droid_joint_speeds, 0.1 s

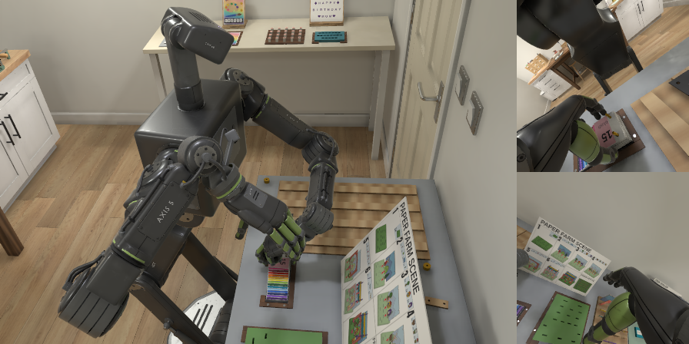R joints 120 86 -69 137 100 -100 51, 302 -309 420, 0 0 -100, 100 0 0, 96, tips 15 -12 123, 21 106 124, 4 106 125, -13 107 122, -28 104 102. L joints 52 7 -83 94 91 -91 -85, 234 -52 47, -2 2 -100, 98 17 -2, 62, tips 15 -8 125, 24 -85 126, 6 -84 125, -10 -41 60, -21 -40 54. Torso joints 471. Base. Camera 506 -874 1069, -27 73 -63, 95 30 -7

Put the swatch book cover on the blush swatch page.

[0.00, 0.00, 0.00, 0.00, 0.00, 0.00, 0.00, 0.00, 0.000, 0.000, 0.000, 0.000, 0.000, 0.000, 0.000, 0.000, 0.000, 0.000, 0.000, 0.000, 0.000, 0.000, 0.000, 0.05, 0.00, 0.05, 0.06, 0.05, -0.05, 0.06, 0.32, 0.000, 0.000, 0.000, 0.000, 0.000, 0.000, 0.000, 0.000, 0.000, 0.001, 0.002, 0.017, 0.000, 0.000, 0.010, 0.000, 0.000, 0.000, 0.00]
